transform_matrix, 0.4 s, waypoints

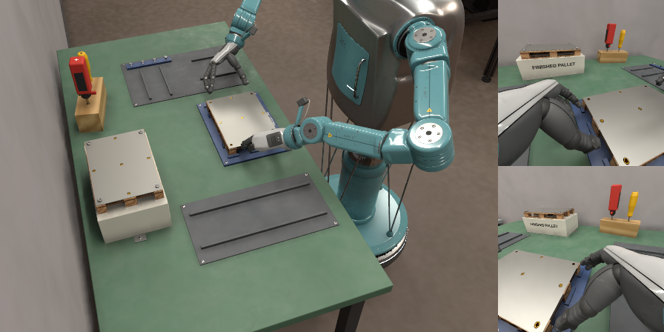R 486 -141 54, -1 67 -74, 100 0 -1, 96, tips 15 -12 123, 23 106 124, 6 106 125. L 488 151 55, 0 -67 -74, -100 0 0, 44, tips 15 -7 125, 15 -87 126, 7 -44 74. Base. Camera 864 1145 1016, -24 -67 -70, -94 33 0
right matrix: 0.006 1.000 -0.005 0.486 0.741 -0.001 0.672 -0.141 0.672 -0.008 -0.741 0.054; gripper: 0.096; thumb: 0.015 -0.012 0.123; index: 0.023 0.106 0.124; middle: 0.006 0.106 0.125
left matrix: 0.000 -1.000 0.000 0.488 -0.741 0.000 -0.671 0.151 0.671 0.000 -0.741 0.055; gripper: 0.044; thumb: 0.015 -0.007 0.125; index: 0.015 -0.087 0.126; middle: 0.007 -0.044 0.074
base: 0.000 0.000 0.000

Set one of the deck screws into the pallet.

right matrix: 0.010 1.000 -0.002 0.493 0.738 -0.006 0.675 -0.155 0.675 -0.009 -0.738 0.063; gripper: 0.074; thumb: 0.015 0.007 0.124; index: 0.023 0.093 0.125; middle: 0.006 0.094 0.125
left matrix: -0.005 -1.000 0.013 0.488 -0.739 -0.005 -0.673 0.151 0.673 -0.013 -0.739 0.055; gripper: 0.043
base: 0.000 -0.001 0.000
